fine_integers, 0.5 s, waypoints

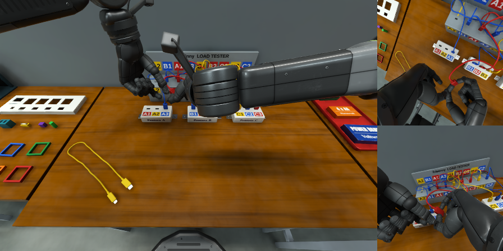R 543 46 164, 30 64 -71, 91 -42 0, 5, tips 17 32 107, 18 59 108, 7 45 62, -10 43 56, -22 41 50. L 516 76 194, -30 -64 -71, -30 -64 71, 11, tips 15 -29 124, 15 -65 125, 6 -44 74, -10 -40 66, -21 -39 59. Base. Head 0 36. Camera 199 0 427, 65 0 -76, 0 -100 0
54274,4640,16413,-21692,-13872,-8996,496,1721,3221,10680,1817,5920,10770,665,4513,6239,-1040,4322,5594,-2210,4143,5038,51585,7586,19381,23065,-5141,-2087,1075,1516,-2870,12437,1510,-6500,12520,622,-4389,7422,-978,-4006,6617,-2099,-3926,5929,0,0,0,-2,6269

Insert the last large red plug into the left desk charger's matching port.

54268,4639,16402,-21689,-13876,-8990,0,1790,4110,10283,2002,4902,10189,667,4516,6231,-1053,4347,5582,-2164,4153,5097,53004,6514,18934,23292,-4720,-2526,514,1517,-3437,12286,1561,-5995,12371,618,-4390,7327,-989,-4022,6549,-2088,-3923,5830,-12,4,-1,-30,6266
